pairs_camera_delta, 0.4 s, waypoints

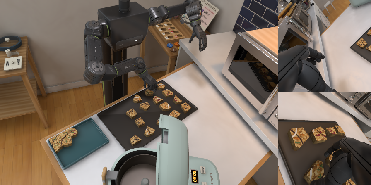R 71 -26 1360, -5 70 71, 91 32 -25, 40, tips 12 4 104, 13 75 105, 5 37 62, -9 34 56, -18 33 50. L 341 -284 1288, -6 71 70, -53 -62 58, 81, tips 13 10 103, 18 -89 104, 3 -90 105, -11 -90 102, -24 -88 86. Base. Camera 991, 5 -70 -71

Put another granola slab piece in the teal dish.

R: position x=-2 y=+18 z=+17 rotation rx=-0.7 ry=+0.0 rz=-0.1 grip=+1 thumb thumb_x=+0 thumb_y=+0 thumb_z=+0 index index_x=+0 index_y=+0 index_z=+0 middle middle_x=+0 middle_y=+0 middle_z=+0 little little_x=+1 little_y=+0 little_z=-1 | L: position x=+0 y=+0 z=+0 | base forward=+0 left=+0 turn_left=+0.0
